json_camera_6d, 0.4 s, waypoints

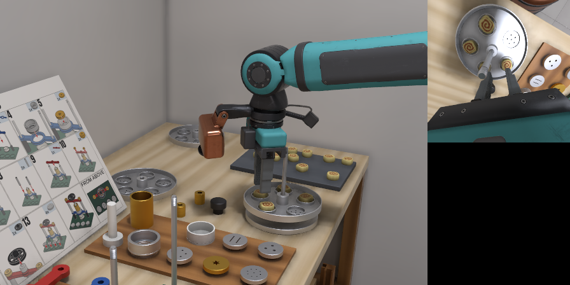R 95 78 1100, -3 94 35, 21 34 -91, 29. Camera 536, 2 -94 -35
{"arm": {"position": [0.095, 0.078, 1.100], "rotation": [0.977, -0.049, 0.210, 0.213, 0.344, -0.915], "gripper": 0.029}}

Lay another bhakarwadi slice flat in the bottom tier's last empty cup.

{"arm": {"position": [0.091, 0.046, 1.192], "rotation": [0.926, -0.106, 0.363, 0.377, 0.325, -0.867], "gripper": 0.029}}
